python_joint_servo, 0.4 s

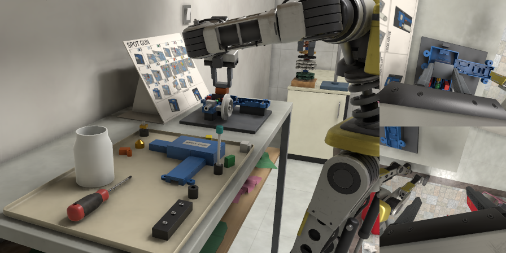R joints 108 78 -94 126 101 -98 4, 330 -309 221, 0 0 -100, 71 -71 0, 110. L joints 76 16 -79 83 77 -80 -6, 493 -18 115, 9 -25 -96, -94 -33 -1, 44. Torso joints 467. Base. Camera -328 1050 391, 64 -70 -31, -74 -68 1
right.servo_j([1.878, 1.364, -1.643, 2.201, 1.756, -1.718, 0.065])
right.gripper.move(0.110)
left.servo_j([1.332, 0.282, -1.381, 1.448, 1.349, -1.391, -0.104])
left.gripper.move(0.044)
torso.move(0.467)
base.move(0.000, 0.000, 0.000)

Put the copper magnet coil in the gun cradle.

right.servo_j([1.878, 1.364, -1.642, 2.202, 1.756, -1.718, 0.066])
left.servo_j([1.293, 0.281, -1.398, 1.434, 1.318, -1.355, -0.115])
left.gripper.move(0.039)
